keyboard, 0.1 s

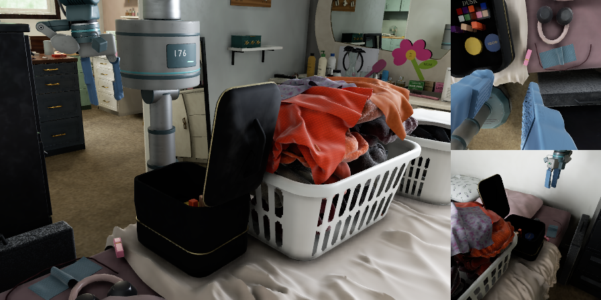R -303 189 937, 8 100 3, -93 8 -37, 39. Camera 647, 1 32 95, 100 -2 0

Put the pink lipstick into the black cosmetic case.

> f4
